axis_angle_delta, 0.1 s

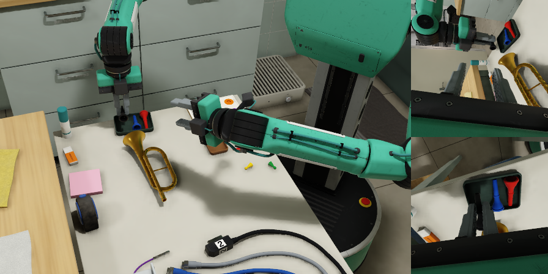R 521 -445 60, 7 6 -100, -68 73 0, 11. L 566 -236 178, -18 -93 -33, 8 32 -94, 44. Camera 1347 242 963, -65 -34 -68, -49 87 4

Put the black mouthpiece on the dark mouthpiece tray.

right position: 0.0 0.1 -0.7; gripper: 0.0
left position: 0.0 0.0 0.0; rotation: -0.08 -0.88 0.46 0.1
